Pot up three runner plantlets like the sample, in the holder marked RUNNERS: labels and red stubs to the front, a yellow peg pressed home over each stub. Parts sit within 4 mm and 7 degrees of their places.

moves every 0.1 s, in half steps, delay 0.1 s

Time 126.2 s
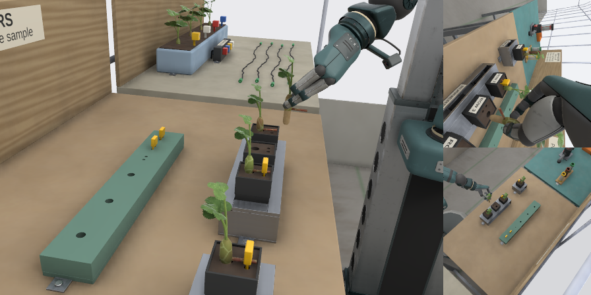C524 R532549410438574526464502407002t516535624i516558625m507544568e644471460

hold
hold
hold
hold
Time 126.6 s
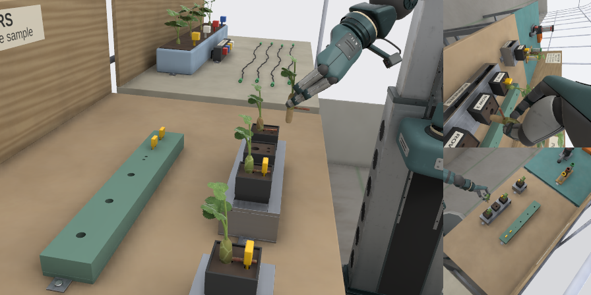C524 R533550411438574526465503407002t516535624i516558625m507544568e645471462

hold
R481506491
R460514481
R443522475
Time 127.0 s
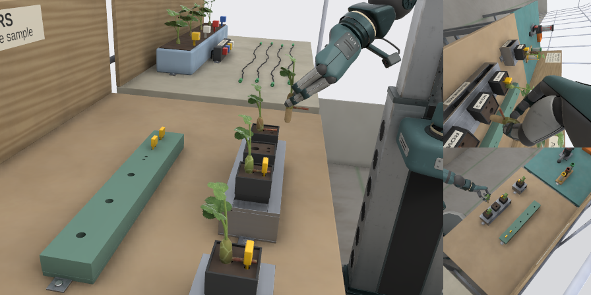C524 R532550411438574526464503407002t516535624i516558625m507544568e643471462

R440524472
R453526478
R472528487
R489518492
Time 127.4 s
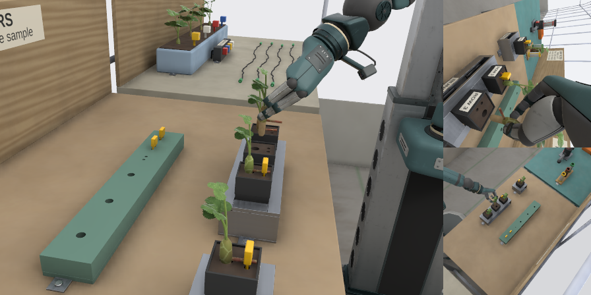C524 R520555406439575526464503407002t516535624i516558625m507544568e630472455

hold
hold
hold
R500510500
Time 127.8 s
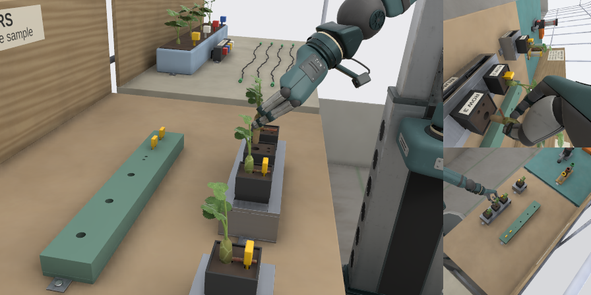C524 R518557405438574526464503407002t516535624i516558625m507544568e627472454

R500522500
R500528500
R500530500
R500530500
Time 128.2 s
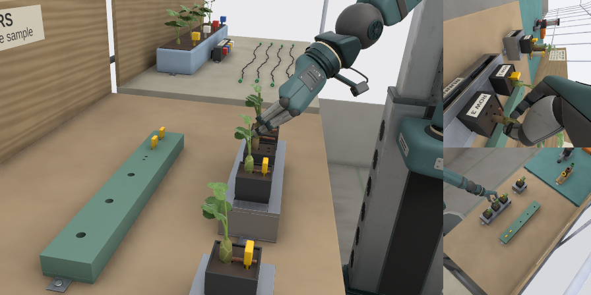C524 R518562405438574526464503407002t516535624i516558625m507544568e625473453

R500528500
R500518500
hold
hold
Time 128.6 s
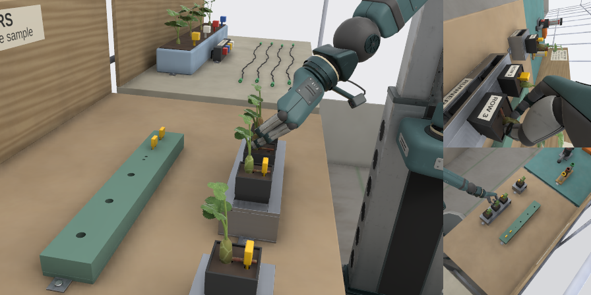C524 R518567405438574526464503407002t516535624i516558625m507544568e623473451

Rt500502500
Rt500501500i500499500
Rt500499500i500501500
Rt500497500i499503500
Rt500495500i499505500
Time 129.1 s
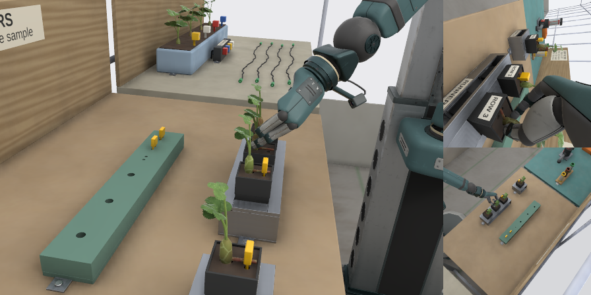C524 R518567405438574526464503407003t515534624i516559626m507544568e623473451

Rt500493500i499508500m500500502
Rt500495500i500506500
Rm500500502
Rm500500502
